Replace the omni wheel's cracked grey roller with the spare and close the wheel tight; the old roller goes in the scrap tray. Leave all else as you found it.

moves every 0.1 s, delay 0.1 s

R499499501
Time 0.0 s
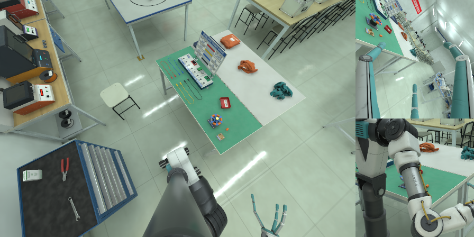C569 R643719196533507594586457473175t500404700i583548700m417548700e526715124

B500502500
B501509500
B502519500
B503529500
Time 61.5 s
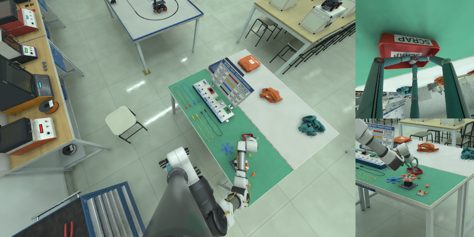C569 R675790310548579538508453588023t500478699i514509698m486508698e597723203

Rt500499500i505502501m494503501
hold
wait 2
R499493500
R499487500t500499500i501501500m499501500
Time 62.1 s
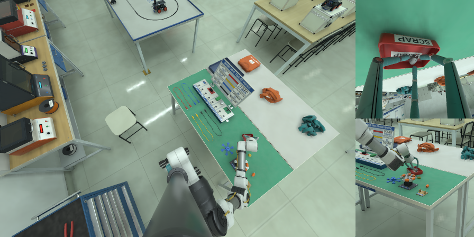C569 R675790310548579538508453588034t500476699i520511699m480511699e597723203

R499477500499499500500m498501500
R498469498497498500500i501501500
R497463491494496500500i501501500
R496463480491494500500
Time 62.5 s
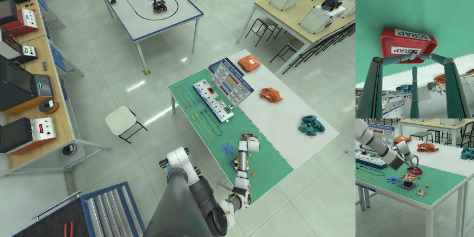C569 R675784310548579538508454588037t500475699i521512699m478512699e598722201

R495472464486491500500
R494481451483487500500e519478464
R493491439478484502500
R492495432476481503500
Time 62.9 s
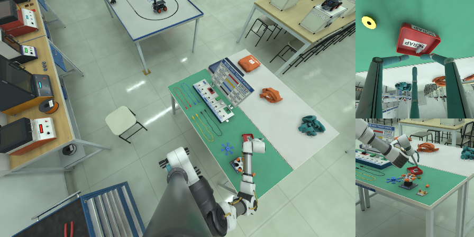C569 R674774299545584531499466594038t500475699i522513699m478512699e604717194

R492496429473478504500
R491497428472476505500
R491497429472475507500
R491498429473476509500
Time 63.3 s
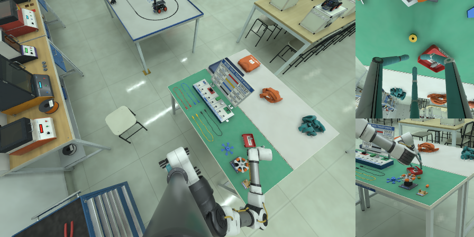C569 R672774276537591515477493597038t500475699i522513699m478512699e609707180

R491498429475476510500
R492498429477477510500
R492501433480480510500
R493504441483483509500
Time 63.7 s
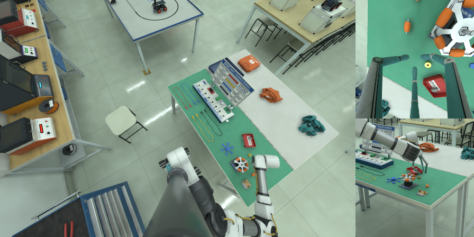C569 R668774251526596497450517585038t500475699i522513699m478512699e611699170

R494514455487487507500
R495522469490490505500
R496524483493493504500
R498520493
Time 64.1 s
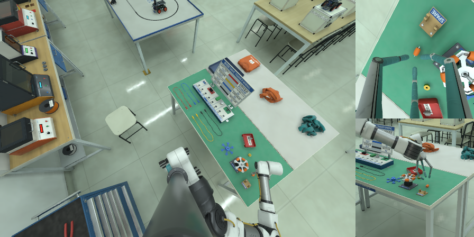C569 R666778233520597485435525572038t500475699i522513699m478512699e611695163

R499511499
hold
hold
R498499500
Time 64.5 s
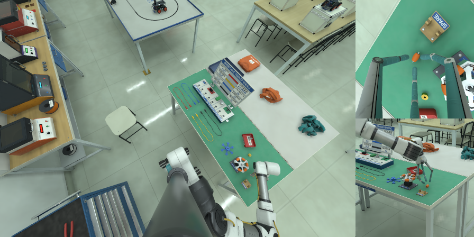C569 R666783231518597482432526568038t500475699i522513699m478512699e610697164

hold
hold
R499504500
R499510500
R498518500
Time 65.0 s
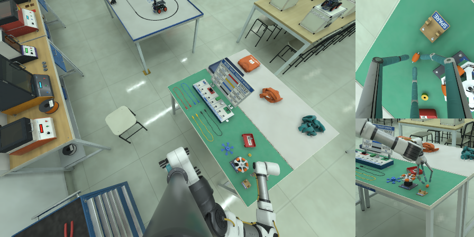C569 R666784231518597482432526569038t500475699i522513699m478512699e610697164

R498522500t500502500i498499500m502499500
R498519500t500503499i495497499m505497499
R499514501t500501500i499499500m501499500
Rt500503499i497498499m503498499
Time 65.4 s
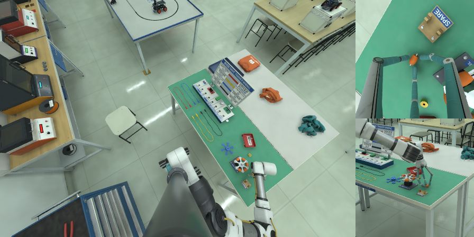C569 R666791231518597482432526569034t500476699i520511699m480511699e609700166

Rt500500501i502501501m498501501
hold
Rt500500501i499500501m501500501
Rt500507500i493496500m507496500
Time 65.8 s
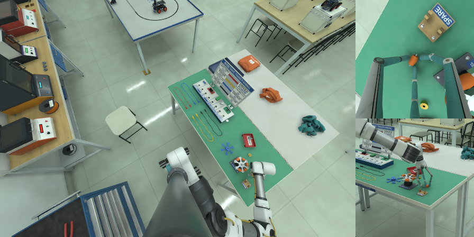C569 R666792231518597482432526568033t500477699i520511700m480511700e609700166

R499499500t500503500i498499500m502499500
Rt500506499i493496498m507496498
Rt500509497i490494496m511494496
Rt500512496i487492495m514492495
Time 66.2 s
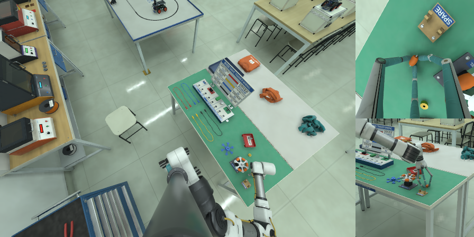C569 R666792231518597482432526569024t500481700i515509699m485509699e609700166

Rm510492496
Rt500513496i490491496m509491496
Rt500512497i491491497m508490497
Ri492491497
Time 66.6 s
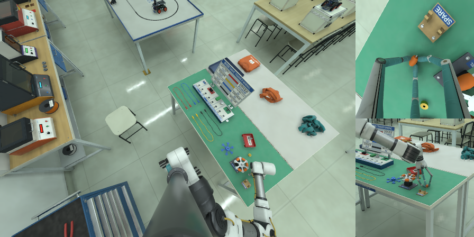C569 R666792231518597482432526569019t500482699i512509698m488509698e609700166

hold
hold
R499494500t500512496i493490496m507490496
R498487500500499500500e503492496
R499475500500497501500
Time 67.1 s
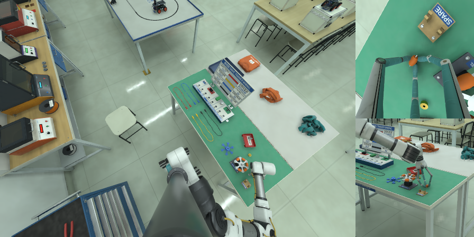C569 R666792231518597482432526569019t500481699i512508699m488509699e609700166

R498463500501494501500t500513496i493491497m506490497
R497452501502490502500
R494446501503487503500
R489447504504484503500
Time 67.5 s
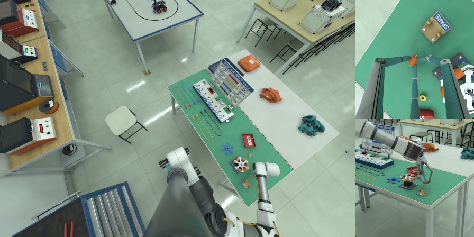C569 R666785231518597483429525566019t500480699i512508698m488508698e610695162

R482453506504483503500i494491497m505490497
R473462510504482503500
R465471514504482503500
R456480518504480503500
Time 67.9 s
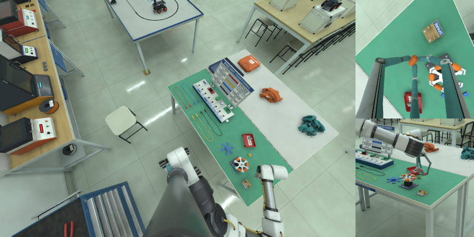C569 R661767233518598492416519551020t500480699i512508698m488507699e611688156

R448487521505477502500i495491497m505490497
R440493525506475502500
R436497526506474501500
R438501525506476501500i496490497m504490497
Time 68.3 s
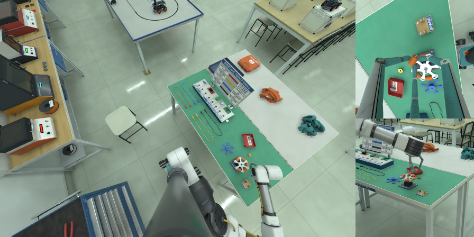C569 R645762240516599501406515529020t500480699i512507698m488507699e609687151

R444506523505480500500
R457515518504485500500
R470522512503489500500
R483524507502492500500
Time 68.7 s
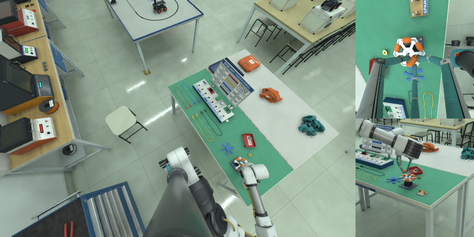C569 R627763248515598511401514506020t500480699i513507698m488507699e607690150

R492521503
R497517501
R499512500
R499507500
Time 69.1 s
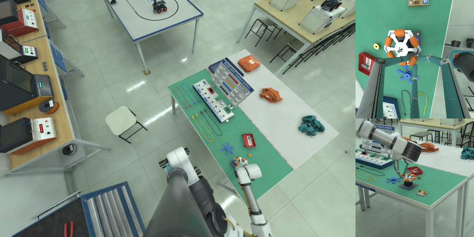C569 R623771250514598513401514500020t500480699i513507698m488507699e605693150

R499503500
hold
hold
hold
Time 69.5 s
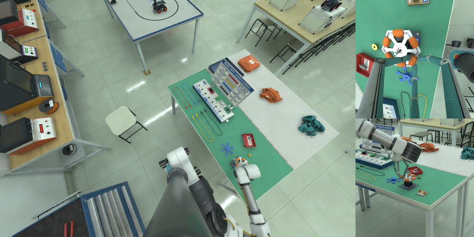C569 R623773250514598514401514500020t500480699i513507698m488507699e605694150

R499499500501500500500
R499500500502501500500t500515495
R499502500
R499504500
R499505500
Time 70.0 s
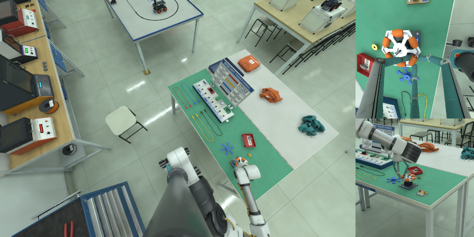C569 R623774250514598515401514501020t500480699i513507698m487507699e604694149

R499505501
R498505501
R498505501
hold
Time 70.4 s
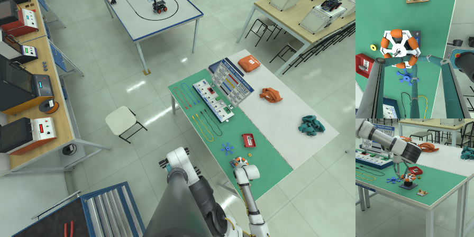C569 R623776250514598515401514501020t500480699i513507698m487507699e604694149

R499502500
hold
hold
hold
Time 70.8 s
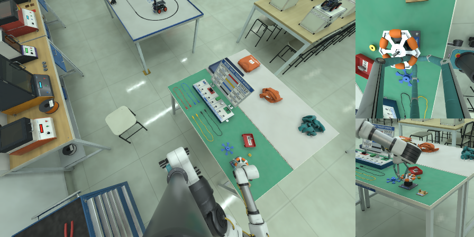C569 R623777250514598515401514501020t500480699i513507698m487507699e604695149

Rt500511496i497493498m503493498
Rt500504499i499498499m501498499
Rt500499500i501500500m499500500
Rt500499500i501501500m499500500
Rt500498500i502501500m498501500
